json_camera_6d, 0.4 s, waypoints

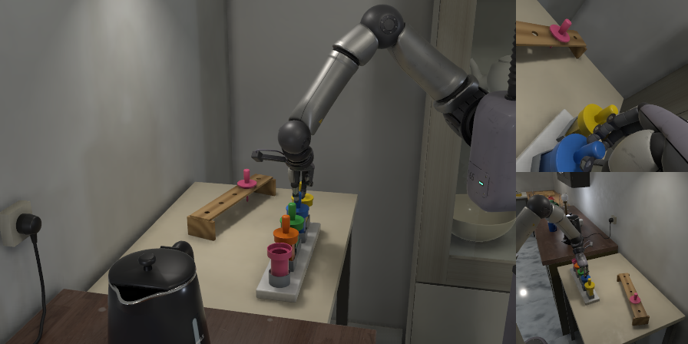R 95 56 1354, 0 93 36, 32 -34 89, 11, tips 13 27 104, 21 50 105, 5 50 105, -9 36 46. Base. Camera 658, -2 -94 -34
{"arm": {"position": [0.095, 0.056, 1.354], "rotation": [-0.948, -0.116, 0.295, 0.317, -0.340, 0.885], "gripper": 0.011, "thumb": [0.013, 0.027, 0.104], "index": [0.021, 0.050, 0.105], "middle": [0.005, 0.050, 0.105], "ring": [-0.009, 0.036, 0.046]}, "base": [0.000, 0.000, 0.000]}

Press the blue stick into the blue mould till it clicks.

{"arm": {"position": [0.096, 0.066, 1.357], "rotation": [-0.948, -0.115, 0.296, 0.317, -0.338, 0.886], "gripper": 0.000, "thumb": [0.014, 0.037, 0.101], "index": [0.019, 0.045, 0.104], "middle": [0.005, 0.045, 0.103], "ring": [-0.009, 0.036, 0.047]}, "base": [0.000, 0.000, 0.000]}
